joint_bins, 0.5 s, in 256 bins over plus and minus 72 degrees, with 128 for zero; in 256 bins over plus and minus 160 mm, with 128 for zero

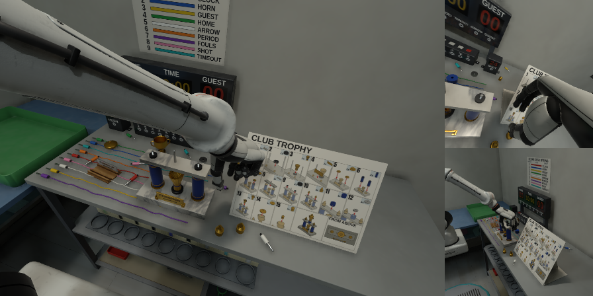R joints 26 -9 134 0 20 -11, 499 -181 201, 0 1 -100, 91 -41 0, 40, tips 21 35 177, 33 97 178, 9 97 178, -14 57 94, -31 55 84. Torso joints 574. Base. Camera 92 -240 634, 77 16 -62, 26 -96 8

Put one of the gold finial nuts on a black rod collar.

123 131 129 57 134 222 71 128 129 128 128 128 128 128 129 128 128 128 129 129 128 128 128 128 128 128
